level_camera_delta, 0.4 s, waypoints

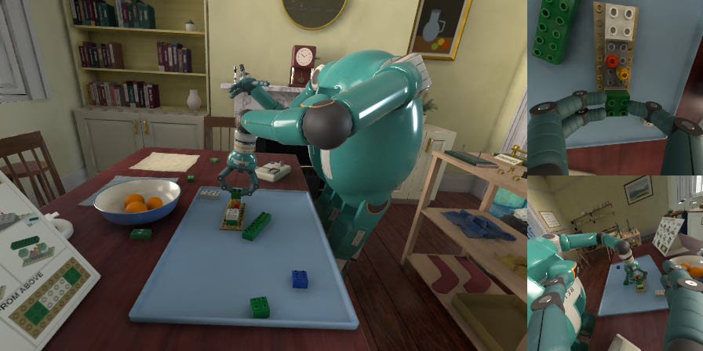R -56 54 1073, 13 11 -98, -95 29 -10, 126, tips 0 -75 146, 12 74 147, -12 74 147. L -67 360 739, -12 99 1, -99 -12 2, 25, tips 0 24 130, 12 -18 131, -12 -18 130. Base. Camera 427, 2 37 93, 100 -5 0

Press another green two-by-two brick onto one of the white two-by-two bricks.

R501498500500500500500 L500495500500500500485t500481489i500516492m500515492 B500500500
